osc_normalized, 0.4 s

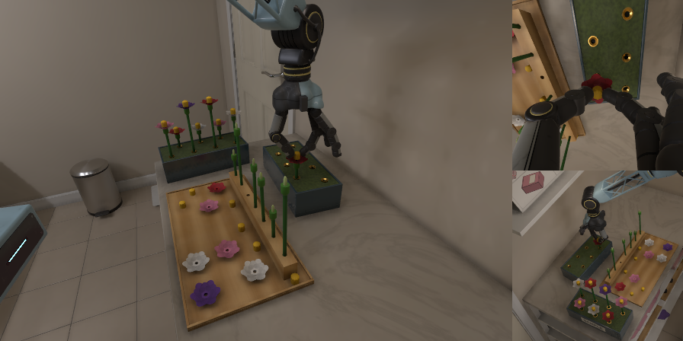R 743 339 162, 2 0 -100, 100 -6 2, 11, tips 0 -18 176, 30 95 176, 0 17 178, -30 94 176. Camera 543 -266 479, 13 85 -51, 98 -18 -5

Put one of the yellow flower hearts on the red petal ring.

[0.000, 0.001, -0.011, 0.000, 0.000, 0.000, 0.87, 0.000, -0.006, 0.000, 0.000, 0.000, 0.000, 0.000, 0.009, 0.005, 0.000, 0.000, 0.000]
